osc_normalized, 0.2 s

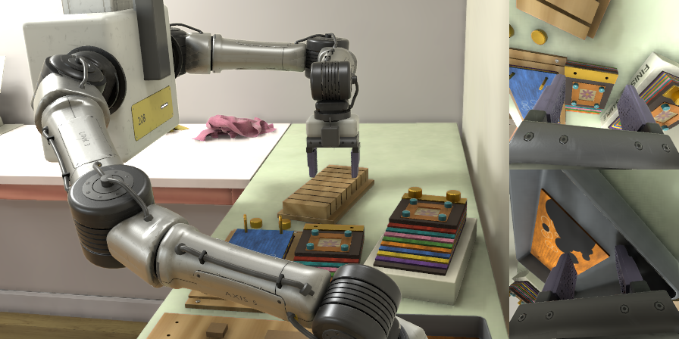R 607 -570 35, 29 38 -88, -54 -70 -48, 52. L 458 -15 133, 1 -3 -100, 100 0 1, 70. Base. Camera 610 -1207 524, -24 92 -30, 97 23 -6

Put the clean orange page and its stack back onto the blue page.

[-0.003, -0.005, 0.089, 0.000, 0.000, 0.000, -0.50, 0.001, 0.000, -0.043, 0.000, 0.000, 0.000, -0.48, 0.000, 0.000, 0.000]
